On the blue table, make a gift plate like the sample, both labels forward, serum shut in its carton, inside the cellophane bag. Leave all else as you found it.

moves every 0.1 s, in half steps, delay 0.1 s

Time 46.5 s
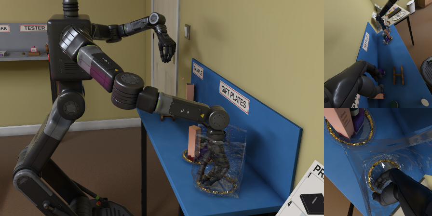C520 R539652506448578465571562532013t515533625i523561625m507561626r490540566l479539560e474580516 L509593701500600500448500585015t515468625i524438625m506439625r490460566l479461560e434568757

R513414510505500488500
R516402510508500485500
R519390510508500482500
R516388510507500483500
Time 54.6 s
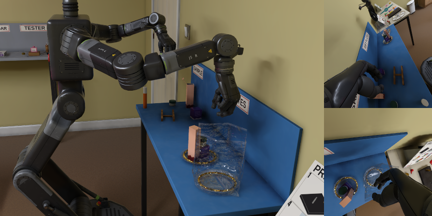C520 R551600532458585531568552448017t515531625i523563625m506563625r490540566l479539560e480565517 L509593701500600500448500585015t515468625i524438625m506439625r490460566l479461560e434568757

R498502618495448497500t500498500i500502500
R497508616495446497500t500497500i500503500m500503500
R499512615495446497500
R497518613493446495500t500496500i500504500m500504500
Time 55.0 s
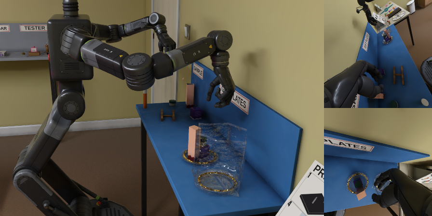C520 R551601553452587512582549471021t515528625i523565625m506565625r490540566l479539560e485567522 L509593701500600500448500585015t515468625i524438625m506439625r490460566l479461560e434568757

R498522610495444494500t500498500i500502500m500502500
R496526609495442494500t501496500i500504500m500504500
R497528603496444493500t501498500i500502500m500502500e526512546
R494530603496444493500t500496500i500504500m500504500e524512546
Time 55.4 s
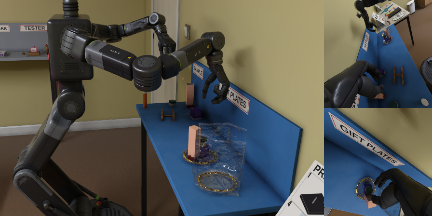C520 R551606575455589489589546504028t515525625i523568625m506569626r490540566l479539560e491571532 L509593701500600500448500585015t515468625i524438625m506439625r490460566l479461560e434568757

R494530600496444493500t500498500i500502500m500502500e523512549
R494532603498444491500t500496500i500504500m500504500
R495530602499444490500t500498500i500502500m500502500
R493532602501442492500t500496500i500504500m500504500
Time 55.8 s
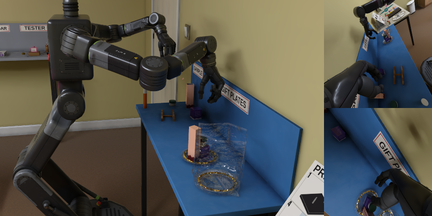C520 R550612596468590470582542538035t515522625i524572625m506572626r490540566l479539560e496573542 L509593701500600500448500585015t515468625i524438625m506439625r490460566l479461560e434568757

R493532599501442492500t500498500i500502500m500502500
R493532599501444492500t500495500i500504500m500504500
R494532597502444490500t500498500i500501500m500501500
R494532597502444490500t500495500i500504500m500504500
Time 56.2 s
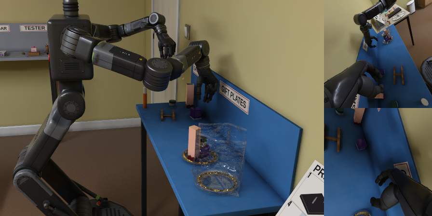C520 R550619617488591461562538569043t515518624i524576625m506576626r490540566l479539560e499577554 L509593701500600500448500585015t515468625i524438625m506439625r490460566l479461560e434568757

R493530596503444492500t500498500i500502500m500502500
R494530597503442492500t500495500i500505500m500505500
R494532595506444492500t500498500i500502500m500502500
R494532595506444492500t500496500i500504500m500504500e501506565
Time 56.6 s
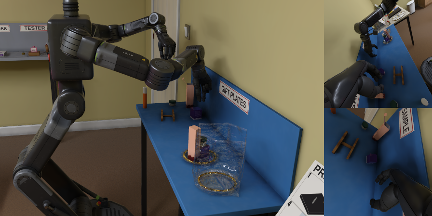C520 R550626638510592462531534589050t515514625i524579625m506580626r490540566l479539560e500580568 L509593701500600500448500585015t515468625i524438625m506439625r490460566l479461560e434568757

R493532593506444492500t500498500i500502500m500502500
R495530592508444493500t500495500i500504500m500504500
R493530590509444495500t500498500i500502500m500502500
R497526579509450495500t500496500i500504500m500504500
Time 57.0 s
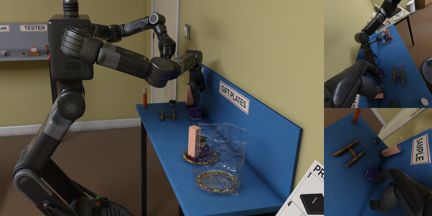C520 R549634658527592473494529595058t515510625i524583625m506583626r490540566l479539560e500582583 L509593701500600500448500585015t515468625i524438625m506439625r490460566l479461560e434568757

R497520561506460495500
R498510534503478497500
R498502510502492499500
hold
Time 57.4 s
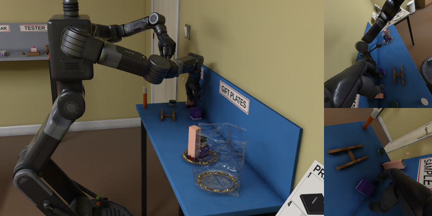C520 R549639673535592486468526591065t514507625i524587625m506587626r490540566l479539560e497582596 L509593701500600500448500585015t515468625i524438625m506439625r490460566l479461560e434568757

R499498496
hold
hold
hold
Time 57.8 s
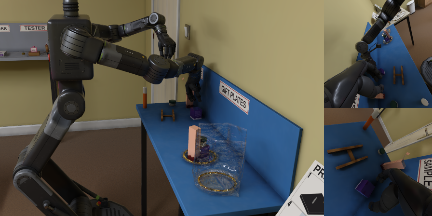C520 R549639672536592486468526591065t514507625i524587625m506587626r490540566l479539560e497582596 L509593701500600500448500585015t515468625i524438625m506439625r490460566l479461560e434568757

hold
R499496493
hold
hold
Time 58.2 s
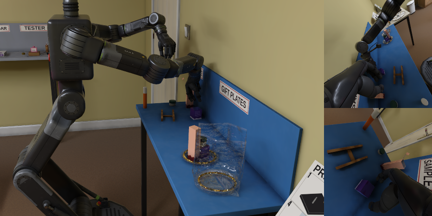C520 R549638672536592486468526591065t514507625i524587625m506587626r490540566l479539560e497582596 L509593701500600500448500585015t515468625i524438625m506439625r490460566l479461560e434568757

hold
R497520500
R497544500e492508512
R496554498e493506514
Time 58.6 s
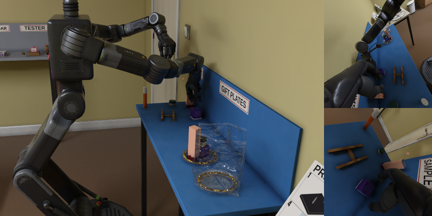C520 R550640672536592486468526591065t514507625i524587625m506587626r490540566l479539560e497583596 L509593701500600500448500585015t515468625i524438625m506439625r490460566l479461560e434568757

R499546498e493502514
R496542498e493504517
R497540497e493504517
R497524497e495502512
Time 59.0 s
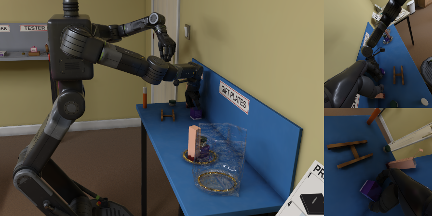C520 R549652672536592486468526591065t514507625i524587625m506587626r490540566l479539560e495584600 L509593701500600500448500585015t515468625i524438625m506439625r490460566l479461560e434568757

hold
hold
hold
Rt501502500i500497500m500497500
Rt501505500i500495500m500495500
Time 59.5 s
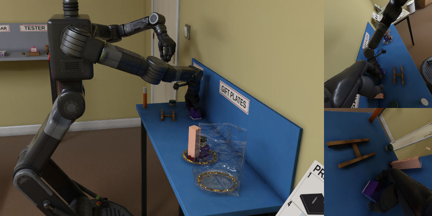C520 R549654672536592486468526591065t515507625i524587625m506587626r490540566l479539560e495584600 L509593701500600500448500585015t515468625i524438625m506439625r490460566l479461560e434568757

Ri500495500
Rt500504500i500495500m500495500
Rt500504500i500495500m500495500
Rt500504500i500495500m500495500
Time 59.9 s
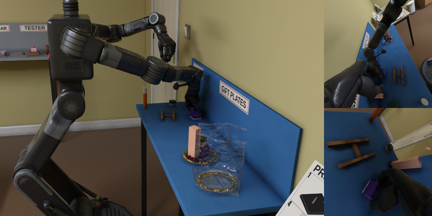C520 R549654672536592486468526591053t515512625i524580625m506580626r490540566l479539560e495584600 L509593701500600500448500585015t515468625i524438625m506439625r490460566l479461560e434568757

Rt500504500i500495500m500494500
Rt500504500i500495500m500494500
Rt500504500i500498500m500494500
Rt500501500m500499500
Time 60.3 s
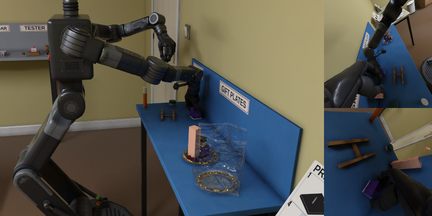C520 R549654672536592486468526591046t515515625i524576626m506575626r490540566l479539560e495584600 L509593701500600500448500585015t515468625i524438625m506439625r490460566l479461560e434568757

Rt500505500i500498500m500498499r500500499l500500499
Rt500508499i500497500m500497499r500500497l501500497
hold
Rt500509499i500495499m500495499r500500497
Rr500500497l500500498
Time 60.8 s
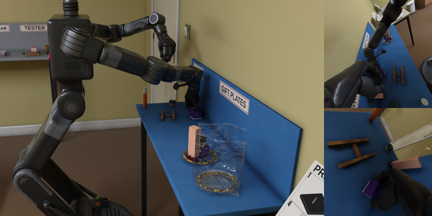C520 R549654672536592486468526591044t515516625i524575626m506574626r490540563l479539557e495584600 L509593701500600500448500585015t515468625i524438625m506439625r490460566l479461560e434568757

Ri499495499l500500498
Rt501508499r500500497l500500498
Rl500501498
R499486496500498500500
R496464490500494500500r500501498l500501498e514482480
R493448474500486500500e522476452
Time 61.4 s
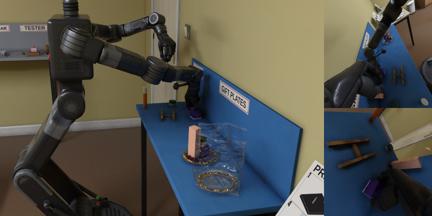C520 R549653672536592486468526591044t515516624i523575625m506574626r490540559l479540554e495584600 L509593701500600500448500585015t515468625i524438625m506439625r490460566l479461560e434568757

R488446449500474500500
R484446432500464500500r499501499l500501499
R483446428501460502500
R481448429501460502500
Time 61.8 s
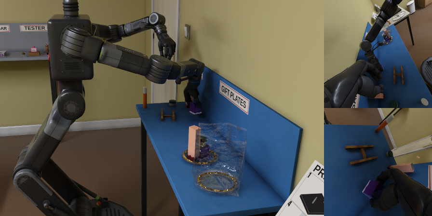C520 R547642662538592494450526583044t515516624i523575625m506574626r490541558l478541552e501579581 L509593701500600500448500585015t515468625i524438625m506439625r490460566l479461560e434568757

R481450432500462500500
R482450431500460500500
R484448429498460501500
R483448428500460503500e501474446
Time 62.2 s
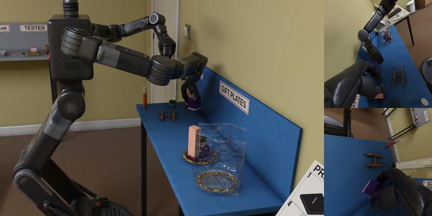C520 R544633650539592504432526568044t515516624i523575625m506574626r490542557l478541552e502577571 L509593701500600500448500585015t515468625i524438625m506439625r490460566l479461560e434568757

R484450429501460502500e501472449
R485448428500460500500
R484450429498460501500
R484448429498460501500
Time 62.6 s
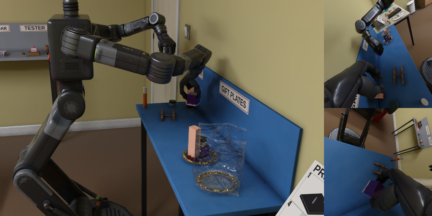C520 R541623636536592514415526546044t515516624i523575625m506574626r490542557l478541552e502572559 L509593701500600500448500585015t515468625i524438625m506439625r490460566l479461560e434568757

R484450432500460500500
R484450432500460500500e494466460
R484448429498460501500e493462461
R484450429500460503500
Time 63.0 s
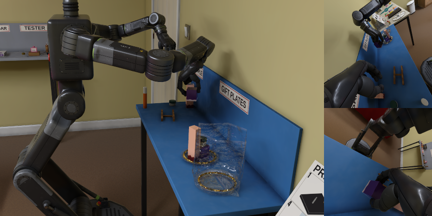C520 R537611620530592525405526516044t515516624i523575625m506574626r490542557l478541552e500564547 L509593701500600500448500585015t515468625i524438625m506439625r490460566l479461560e434568757

R487450432501462502500
R485452434500462500500
R486454438498464501500e491474474
R489464454498474501500e492470478
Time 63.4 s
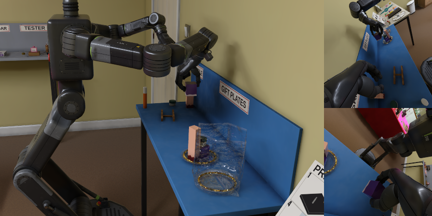C520 R534602608522592532404526492044t515516624i523575625m506574626r490542557l478541552e498561542 L509593701500600500448500585015t515468625i524438625m506439625r490460566l479461560e434568757

R493482477498488501500
hold
hold
hold
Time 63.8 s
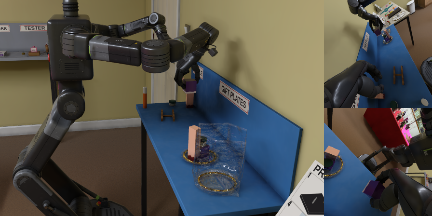C520 R533598602518593534405525481044t515516624i523575625m506574626r490542557l478541552e497557539 L509593701500600500448500585015t515468625i524438625m506439625r490460566l479461560e434568757

hold
hold
R497498500
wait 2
B500498500
B500492500
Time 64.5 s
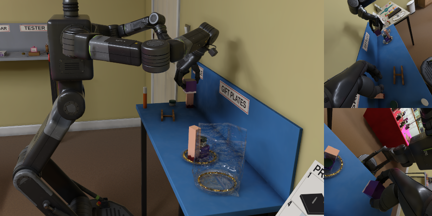C520 R533598602518593533405525481044t515516624i523575625m506574626r490542557l478541552e497557539 L509593701500600500448500585015t515468625i524438625m506439625r490460566l479461560e434568757

B500482500
B500472500
R501500489502500499500 B501463500
B501457500
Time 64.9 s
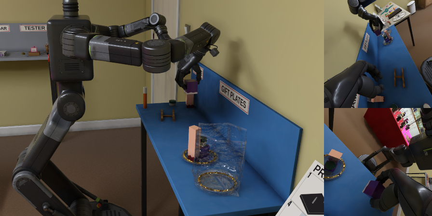C520 R534598597518593533405525481044t515516624i523575625m506574626r490542557l478541552e498557532 L510594695500600499448500585015t515468625i524438625m506439625r490460566l479461560e436568750

B501450500
B501445500
B501441501
B500438501
